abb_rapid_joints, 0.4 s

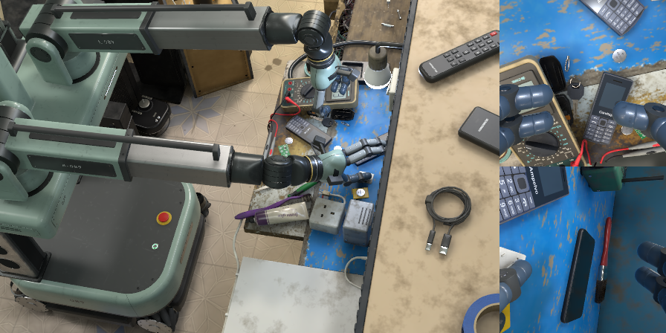R joints -4 85 201 52 -32 -58, 858 -8 63, 79 47 -40, 35 19 92, 87, tips 0 -52 145, 12 52 147, -12 52 147. L joints -5 102 261 1 -94 79, 745 112 114, 13 -2 -99, -28 -96 -2, 43, tips 0 31 130, 12 -30 131, -12 -30 131. Torso joints 465. Camera 995 -985 1614, -23 50 -84, 97 23 -13
T_ROB_R: MoveAbsJ [-4.3,84.9,201.4,52.0,-31.6,-58.0], vmax, fine, tool0;
T_ROB_R: g_MoveTo 87.0;
T_ROB_R: Set_thumb [0.0,-51.9,145.4];
T_ROB_R: Set_index [11.5,52.3,146.6];
T_ROB_R: Set_middle [-11.5,52.3,146.6];
T_ROB_L: MoveAbsJ [-4.6,102.0,260.7,0.5,-94.3,78.5], vmax, fine, tool0;
T_ROB_L: g_MoveTo 43.1;
T_ROB_L: Set_thumb [0.0,30.7,129.6];
T_ROB_L: Set_index [11.5,-29.5,130.7];
T_ROB_L: Set_middle [-11.5,-29.5,130.6];
Set_torso [464.5];

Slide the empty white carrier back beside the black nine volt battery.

T_ROB_R: MoveAbsJ [-5.4,84.2,204.9,48.4,-26.6,-53.1], vmax, fine, tool0;
T_ROB_R: g_MoveTo 103.4;
T_ROB_R: Set_thumb [0.0,-67.4,143.4];
T_ROB_R: Set_index [11.5,52.8,146.6];
T_ROB_R: Set_middle [-11.5,52.8,146.6];
T_ROB_L: g_MoveTo 42.9;
T_ROB_L: Set_thumb [0.0,30.6,129.7];
T_ROB_L: Set_index [11.5,-29.1,130.6];
T_ROB_L: Set_middle [-11.5,-29.6,130.5];
